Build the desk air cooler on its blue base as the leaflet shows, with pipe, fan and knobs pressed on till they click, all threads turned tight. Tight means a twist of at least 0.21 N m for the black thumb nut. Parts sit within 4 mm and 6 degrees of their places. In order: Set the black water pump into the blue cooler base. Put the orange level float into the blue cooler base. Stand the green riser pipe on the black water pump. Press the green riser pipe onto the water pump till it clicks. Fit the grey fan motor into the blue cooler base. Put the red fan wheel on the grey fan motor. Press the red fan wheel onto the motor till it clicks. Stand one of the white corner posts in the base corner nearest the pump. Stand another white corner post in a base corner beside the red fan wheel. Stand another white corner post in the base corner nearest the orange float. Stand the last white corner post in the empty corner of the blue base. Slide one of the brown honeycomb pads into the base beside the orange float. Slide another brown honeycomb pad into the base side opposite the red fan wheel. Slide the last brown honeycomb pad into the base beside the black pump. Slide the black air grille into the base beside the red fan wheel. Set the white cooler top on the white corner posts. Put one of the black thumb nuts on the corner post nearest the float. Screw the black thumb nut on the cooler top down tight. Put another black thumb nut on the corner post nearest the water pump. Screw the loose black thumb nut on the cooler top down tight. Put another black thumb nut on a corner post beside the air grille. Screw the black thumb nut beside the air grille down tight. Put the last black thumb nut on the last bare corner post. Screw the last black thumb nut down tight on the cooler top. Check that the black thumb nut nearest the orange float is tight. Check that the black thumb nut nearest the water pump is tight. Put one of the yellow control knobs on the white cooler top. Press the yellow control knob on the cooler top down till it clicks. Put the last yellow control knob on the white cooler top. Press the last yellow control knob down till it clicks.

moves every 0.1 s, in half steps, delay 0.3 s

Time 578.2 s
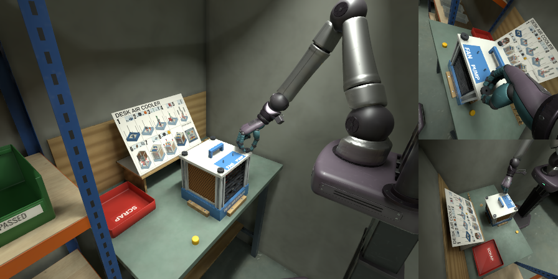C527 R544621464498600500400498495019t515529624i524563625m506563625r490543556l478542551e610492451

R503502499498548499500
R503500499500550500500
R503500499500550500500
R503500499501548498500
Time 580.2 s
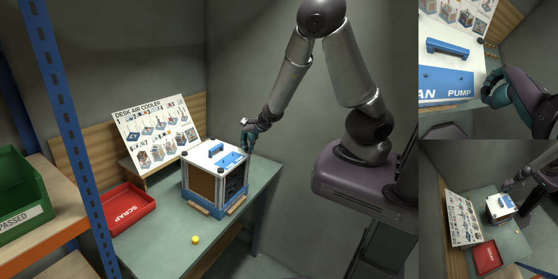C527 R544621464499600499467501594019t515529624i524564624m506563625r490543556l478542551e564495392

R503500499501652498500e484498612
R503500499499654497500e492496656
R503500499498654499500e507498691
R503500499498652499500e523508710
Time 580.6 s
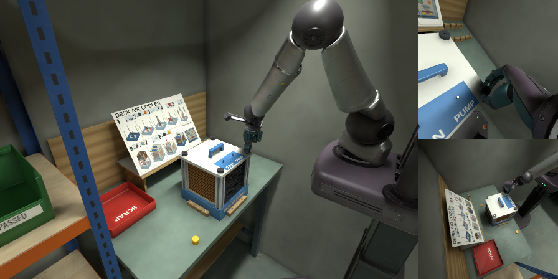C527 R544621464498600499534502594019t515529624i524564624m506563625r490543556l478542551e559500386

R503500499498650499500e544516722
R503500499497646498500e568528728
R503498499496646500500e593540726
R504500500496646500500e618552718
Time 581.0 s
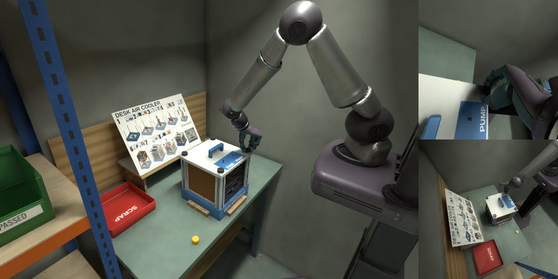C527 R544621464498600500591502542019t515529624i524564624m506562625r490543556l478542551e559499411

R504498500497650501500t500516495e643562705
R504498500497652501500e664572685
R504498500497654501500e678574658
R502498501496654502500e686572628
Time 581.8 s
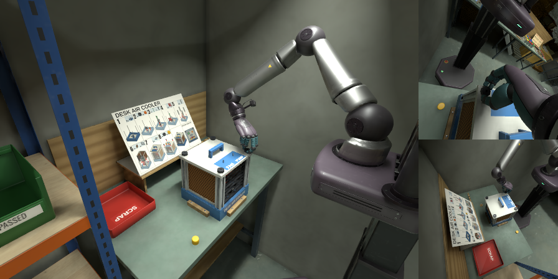C527 R544621464499600501546501411019t514528624i523562624m506562625r490543556l478542551e594513469

R503500499497654501500e664524498
R503500499497654501500e648512484
R503498502498654503500e611484467
R502498501498630503500e568464461
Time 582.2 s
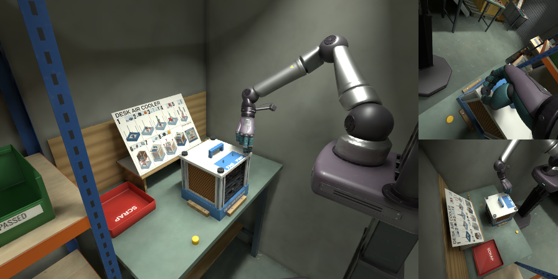C527 R544621464499600501470500405020t513528624i524563624m506563625r490543556l478542551e621520476

R503498499497588505500
Rt503515496i499492498m500490495
hold
Rt503513497i499493499m500491496
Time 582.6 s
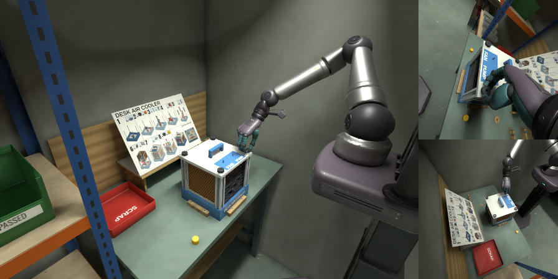C527 R544621464500600501412501453019t514530624i524564624m506564625r490543556l478542551e639519473

Rt502511498i499494499m500493498
Rt501510498
R501498498501498498500t500505499i499497499m500496499
R501500498502494497500t500500499i500500499m500500499
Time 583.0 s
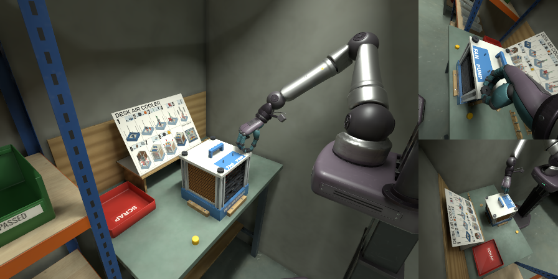C527 R544621464498600499404498472020t515529624i524564625m506563625r490543556l478542551e641517471

R501498498502480497500t500498500i500502500m500502500e509530517
R501500498501460498500t500496500i500504500m500504500
R501498498501430498500t500494500i500506500m500507500r500499502l500499501
R503500499500396500500i500504500r500498506l501498505
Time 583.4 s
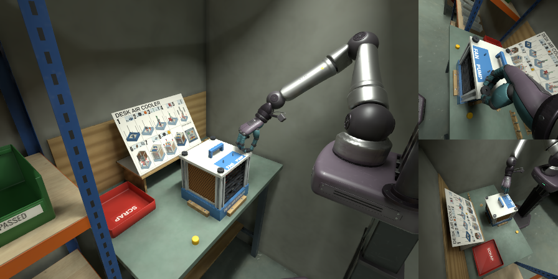C527 R544621464499600500404499470022t515528624i524565625m506564625r490543556l478542551e641517471

R501498498500370500500r500499504l500499503
R501498498500354500500i500501500l501498503
R501498498498346499500r500499505l501498503
R499498497498344499500r500499505
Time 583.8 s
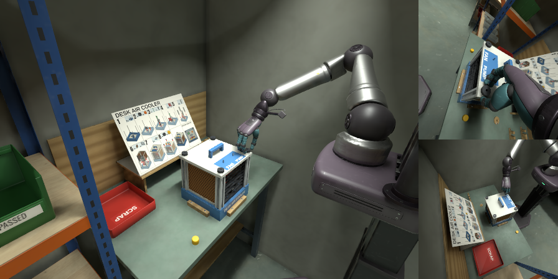C527 R544621464500600501422501438034t515522624i524571625m506571625r490541560l478540554e643528477

R499498497498344499500r500500504l500500502
R500498496498344499500r500500502l500500502
R500498496499344497500
R500498496501342498500l500500501
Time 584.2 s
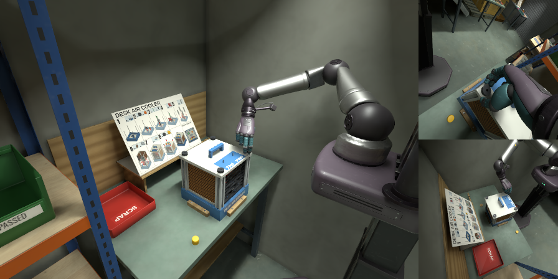C527 R544621464500600501489501401035t515522624i524572625m506572625r490540565l479538558e630542485

R499498497501342498500e377462475
R499496497501342498500e382418455
R501496498502344497500e399402446
R501496498502344497500e417396441
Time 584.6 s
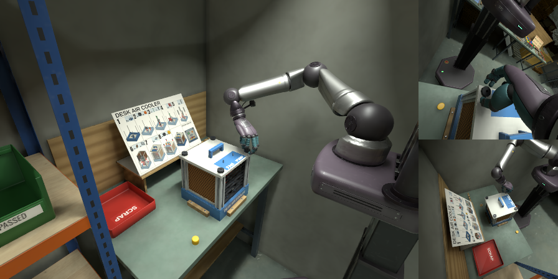C527 R544621464499600500564501423035t515522624i524572625m506572625r490540566l478538559e610545486

R501496498501344498500
R503496499501344498500
R503498499501344498500
R503498499501344498500
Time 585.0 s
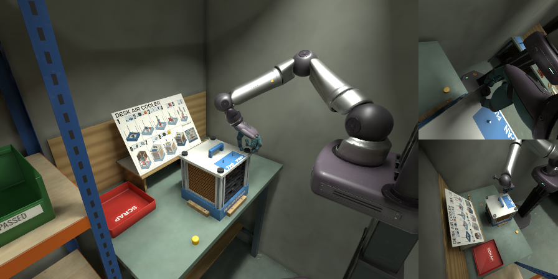C527 R544621464499600500600501494035t515522624i524572625m506572625r490540566l478539559e595533479

R501498498501344498500
R501498498501344498500e566452491
R502498497501344498500
R502498497500344500500
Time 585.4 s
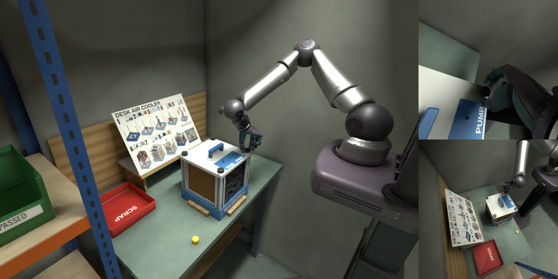C527 R544621464499600500573500569035t515522624i524572625m506572625r490540566l478539559e593523474

R502496497500344500500e633460492
R504498498500344500500
R505498496502344501500e652472480
R505498496502344501500
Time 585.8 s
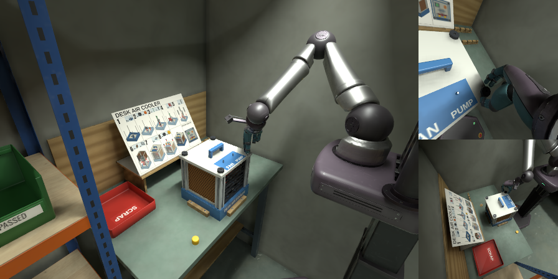C527 R544621464500600500500500600035t515522624i524572625m506572625r490540566l478539559e604516473

R505498496502348501500e600456455
R504498498499354502500
R502496501500360504500
R498494503500360504500e418426434
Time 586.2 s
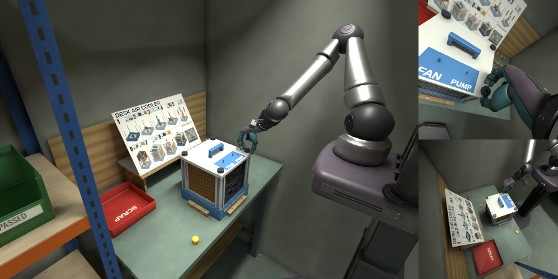C527 R544621464501600500428501569035t515522624i524572625m506572625r490540566l478539559e625511470

R498492503500354504500
R502492504499350502500
R510496503499346497500
R511498504499346497500
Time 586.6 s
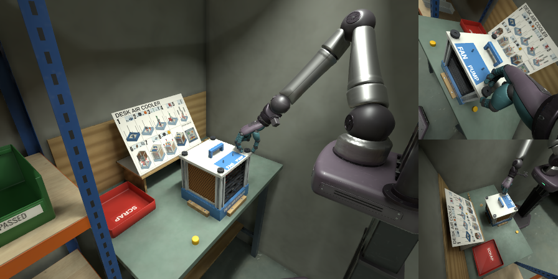C527 R543621463500600501400500501035t515522624i524572625m506572625r490540566l478539559e625500461

R510500503499344497500t500501500
R507500504499346497500e414554539
R503500502499346497500
R501500503500346496500
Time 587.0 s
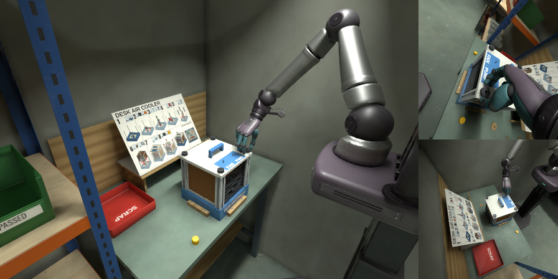C527 R544621463499600501430500429036t515521624i524572625m506572625r490540566l478539559e613500461

R499500502501344498500
R499498502501344498500
R497498501501344498500
R497498501501346498500
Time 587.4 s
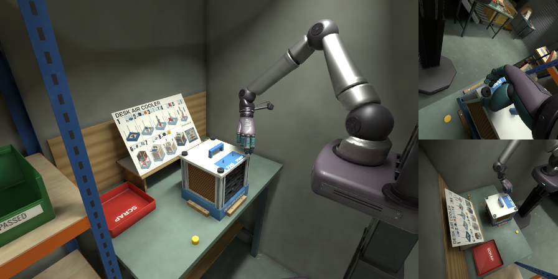C527 R545621464499600500503500400035t515522624i524572625m506572625r490540566l478539559e600507466

R496498500501352498500e440512480
R496500500501380498500e465516493
R494502499500412500500e484520507
R497504498500450500500
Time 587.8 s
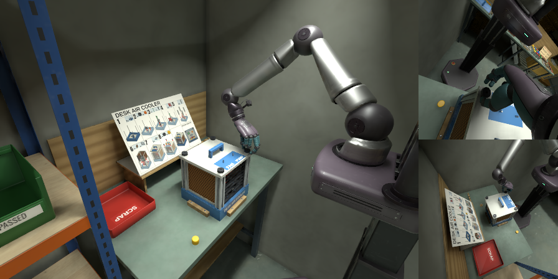C527 R545621464499600500575500433035t515522624i524572625m506572625r490540566l478539559e588512465

R498502499
hold
hold
hold
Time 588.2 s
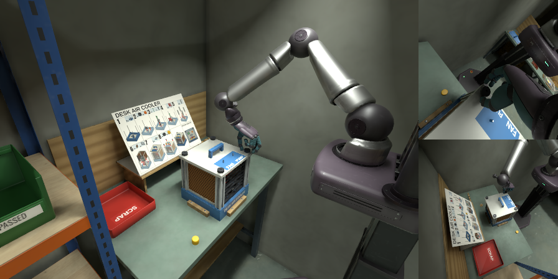C527 R544621464500600500597500474035t515522624i524572625m506572625r490540566l478539559e584514464

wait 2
R503500499t500504500i500496500m500495500
hold
R503502499t500504500i500496500m500495500
R503500499500504500500t500503500i500496500m501495500
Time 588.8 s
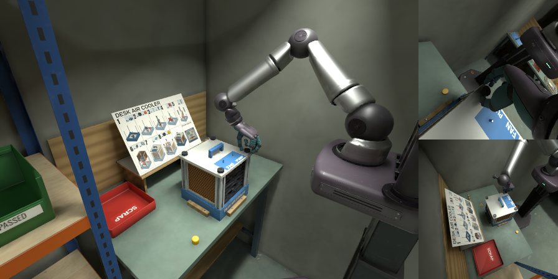C527 R544621464500600500597500476035t515522624i524572625m506572625r490540566l478539559e584514465

R503500499500522500500t499503500i500496500m501495500
R503500499500548500500t499500500i500496500m500495500
R503500499500588500500t500498500i500496500m500500499
R503500499500620500500t501503500i499500500m500498499
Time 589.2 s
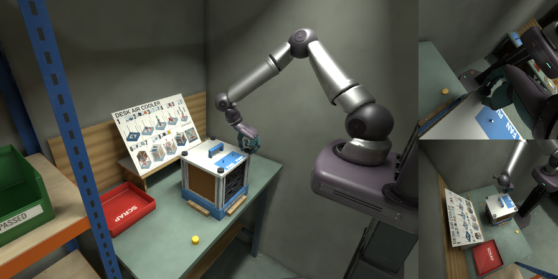C527 R544622464500600500597500476025t516526624i524567625m506566625r490540566l478539559e584514465

R502500501500642500500t502511498i499498499m500496498r500501498l501501499
R502498501499652502500t502517495i499495498m499492497r500500497l501501497
R503498499499658502500t502518495i499493498m499491497r500500497
R503498499499660502500r500500497l501500497
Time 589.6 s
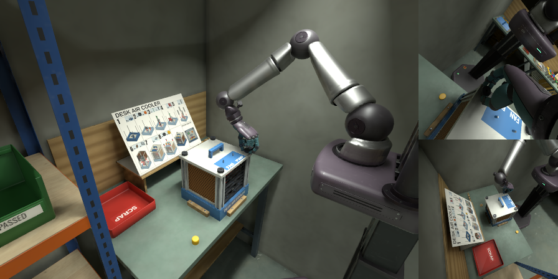C527 R544622464500600500583500444023t514525624i524563625m507564625r490540566l478539559e587515467

R503496499499660502500m500491497r500500497
R503496499499660502500r500500497l500500498
R503496499499660502500t503517495r500500497l500500498
R503496499499660502500
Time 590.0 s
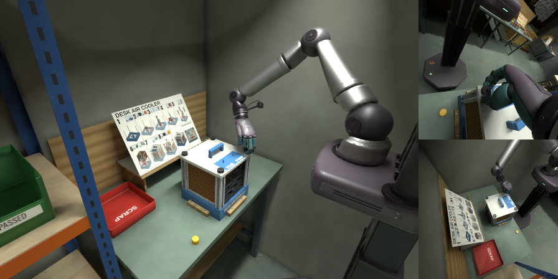C527 R544622464500600501518501402020t514528624i524563625m506563625r490540562l479540556e599513469

R503498499499660502500r500501497l500501498
R503498499499660502500
R503498499500660500500
R504498498500660500500r500501499l500501499
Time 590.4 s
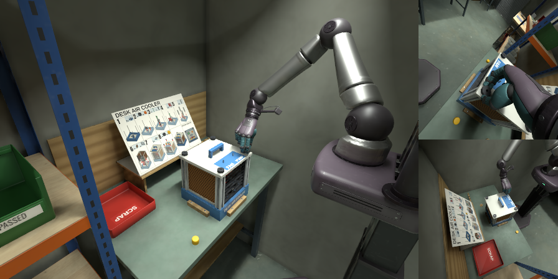C527 R544622464500600500440500420020t515528624i524563625m507563625r490540559l479540554e613505466

R504498498501660498500
R507498497501660498500e524534531
R507496497501660498500t501518495i499495499r499501499
R507496497500658500500e431540538
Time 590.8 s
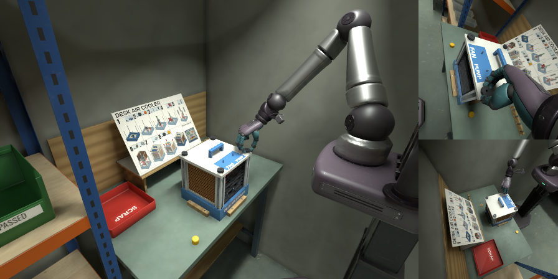C527 R543622464500600500400499491020t515527624i523562625m507562625r490541557l478541552e623500461

R505496496503658499500
R505496496503658499500e366536525
R505496496504658498500
R503496495502658497500
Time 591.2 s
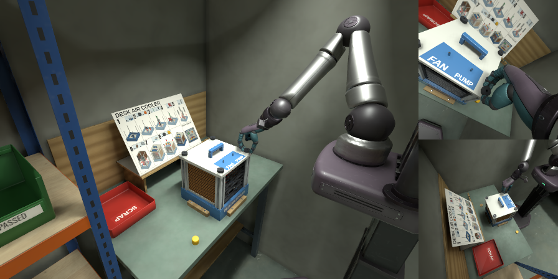C527 R544622464500600499426501568020t515527624i523562625m507562625r490542556l478541551e623505466

R503496495502658497500e383550509
R503496495501660498500
R503496495501660498500
R502496497501660498500
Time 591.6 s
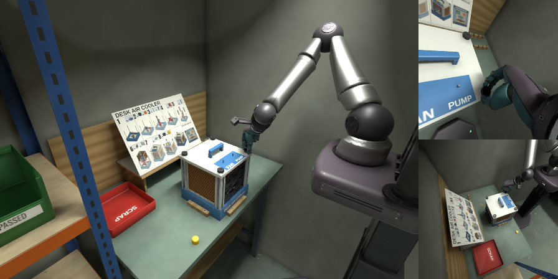C527 R544622464499600499499501600020t514527624i523562625m507562625r489542556l478541551e604510469

R502498497499658497500e463552520
R502496497498658499500
R502496497498658499500
R504496498500658500500
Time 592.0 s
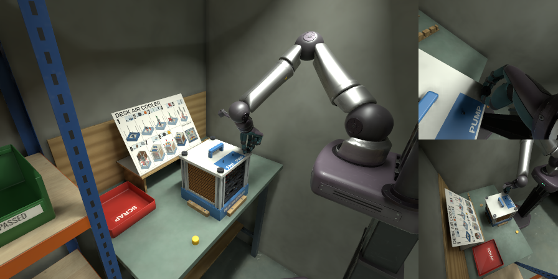C527 R544622464499600500574501568020t514527624i523562625m507562625r489542556l478541551e591518470

R503498499498658499500
R503496499500658500500
R503498499499658502500e580516530
R503498499500658500500e615536541
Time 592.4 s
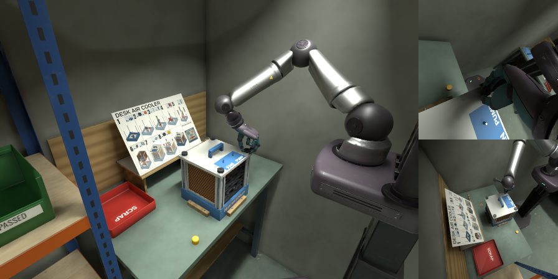C527 R544622464500600500600500492020t514527624i523562625m507562625r489542556l478541551e590524474

R503498499499660502500e651566551
R503498499499660502500e675580547
R503496499499660502500e683570529
R503496499499660502500t504518495m499491496r500501500e676546506
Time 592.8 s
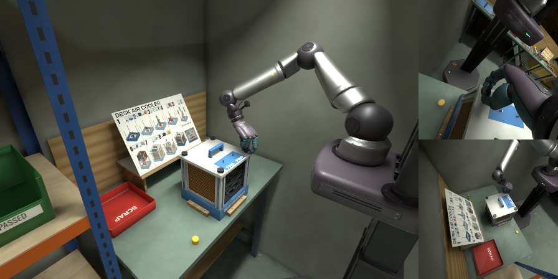C527 R544622464500600501562501421020t514527624i523562625m507562625r489542556l478541551e600527478

R503496499501660503500e660508482
R503496499501660503500
R503496499501660503500
R504496498501652503500
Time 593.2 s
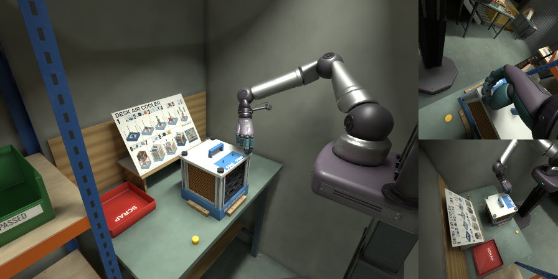C527 R544622464501600501484501401020t513528624i523562625m506563625r490542556l478541551e625537484

R504496498500612504500t504515496i499493498m500489496
R504496498501568505500
hold
R504496498
